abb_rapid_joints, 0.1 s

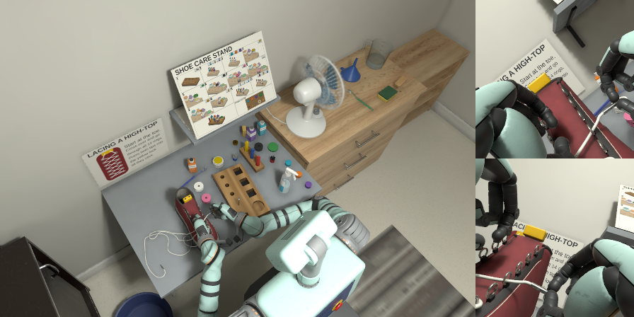R joints 41 31 -63 106 -34 -58 129, 537 16 110, 66 52 -54, 66 -6 75, 0, tips 15 31 90, 16 44 91, 6 37 57. L joints 19 17 -26 126 11 -74 59, 515 85 130, 50 -22 -84, -85 5 -52, 7, tips 15 -25 90, 15 -53 92, 5 -37 62. Torso joints 233. Base. Camera -18 365 1505, 42 -36 -83, -62 -78 3
T_ROB_R: MoveAbsJ [40.6,31.0,-62.7,105.9,-34.3,-58.4,128.5], vmax, fine, tool0;
T_ROB_R: g_MoveTo 0.0;
T_ROB_R: Set_thumb [14.7,31.2,89.6];
T_ROB_R: Set_index [15.9,43.5,91.2];
T_ROB_R: Set_middle [5.8,36.6,56.6];
T_ROB_L: MoveAbsJ [18.9,16.7,-26.2,126.0,10.8,-73.9,59.2], vmax, fine, tool0;
T_ROB_L: g_MoveTo 6.9;
T_ROB_L: Set_thumb [15.0,-25.4,90.5];
T_ROB_L: Set_index [15.0,-52.9,91.9];
T_ROB_L: Set_middle [4.9,-36.8,62.1];
Set_torso [233.5];
Set_base [0.0,0.0,0.0];

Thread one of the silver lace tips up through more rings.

T_ROB_R: MoveAbsJ [40.4,30.7,-62.7,108.1,-29.9,-63.3,123.1], vmax, fine, tool0;
T_ROB_R: Set_thumb [14.8,32.5,88.8];
T_ROB_R: Set_index [16.1,42.0,90.3];
T_ROB_R: Set_middle [5.7,36.6,56.4];
T_ROB_L: MoveAbsJ [19.2,17.0,-26.1,125.8,11.5,-73.7,59.0], vmax, fine, tool0;
T_ROB_L: Set_thumb [15.1,-25.5,90.5];
T_ROB_L: Set_index [14.9,-52.8,91.8];
T_ROB_L: Set_middle [4.7,-37.1,61.7];
